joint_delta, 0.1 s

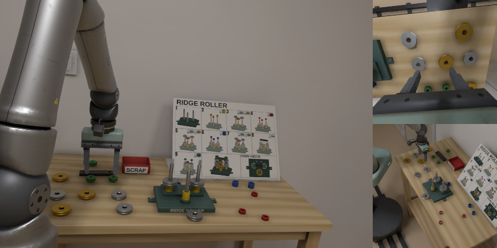R joints -19 14 9 126 -4 40 -16, 387 177 929, 0 0 -100, -72 69 0, 69. Torso joints 493. Base. Camera -213 -494 1319, 81 53 -25, 57 -81 12

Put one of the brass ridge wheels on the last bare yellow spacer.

R463522508526490454554500 B500500500
